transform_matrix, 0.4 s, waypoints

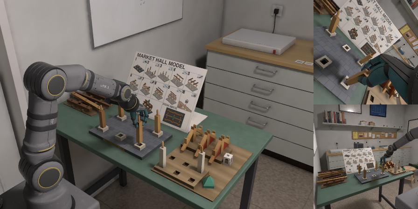R 505 19 132, 0 0 -100, 100 -1 0, 13, tips 13 27 104, 18 53 105, 3 53 105. Base. Camera -295 -701 803, 69 54 -48, 62 -79 0
matrix: 0.006 1.000 -0.001 0.505 1.000 -0.006 0.001 0.019 0.001 -0.001 -1.000 0.132; gripper: 0.013; thumb: 0.013 0.027 0.104; index: 0.018 0.053 0.105; middle: 0.003 0.053 0.105
base: 0.000 0.000 0.000

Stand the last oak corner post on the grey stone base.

matrix: -0.015 1.000 0.017 0.503 1.000 0.015 0.004 0.019 0.003 0.017 -1.000 0.128; gripper: 0.000; thumb: 0.013 0.037 0.101; index: 0.018 0.046 0.103; middle: 0.003 0.049 0.103
base: 0.000 0.000 0.001
